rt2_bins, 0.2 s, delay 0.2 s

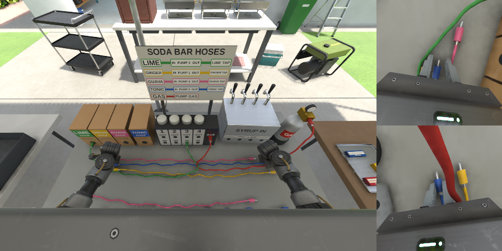R 428 -478 15, 1 -42 -91, -100 -1 0, 16. L 416 464 18, -1 42 -91, 100 2 0, 30. Base. Head 0 54. Camera 123 0 823, 58 0 -81, 0 -100 0

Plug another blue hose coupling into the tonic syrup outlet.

0 128 128 128 128 128 128 254 128 116 128 126 127 128 184 128 128 128 128 128
